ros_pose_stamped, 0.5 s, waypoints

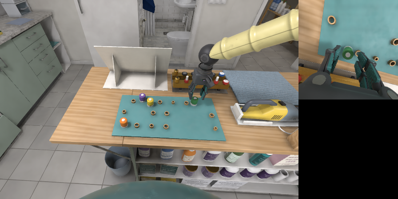R 681 -280 85, 0 0 -100, 9 100 0, 51. Base. Camera 131 -4 622, 70 -3 -72, -4 -100 0
pose: {position: {x: 0.6811, y: -0.2798, z: 0.0852}, orientation: {x: -0.043, y: -0.999, z: 0.000, w: 0.000}}
gripper: {position: 0.0509}
base: {forward: 0.0000, left: 0.0000, turn_left: 0.000}

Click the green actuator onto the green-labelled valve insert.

pose: {position: {x: 0.6828, y: -0.2817, z: 0.0461}, orientation: {x: -0.043, y: -0.999, z: 0.000, w: 0.000}}
base: {forward: 0.0001, left: 0.0001, turn_left: 0.000}
